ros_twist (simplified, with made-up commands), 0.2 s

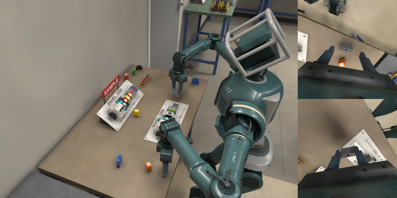R 405 -189 101, -1 -2 -100, -87 49 0, 43. L 295 341 84, -1 0 -100, -17 99 0, 78. Base. Camera 137 962 915, 29 -74 -61, -93 -37 1

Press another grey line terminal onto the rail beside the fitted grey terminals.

right_twist: {linear: {x: -0.035, y: 0.252, z: -0.024}, angular: {x: 0.03, y: -0.01, z: 1.41}}
right_gripper: {position: 0.032}
left_twist: {linear: {x: 0.000, y: 0.000, z: 0.000}, angular: {x: 0.00, y: 0.00, z: 0.00}}
left_gripper: {position: 0.078}
cmd_vel: {linear: {x: 0.000, y: 0.000}, angular: {z: 0.00}}
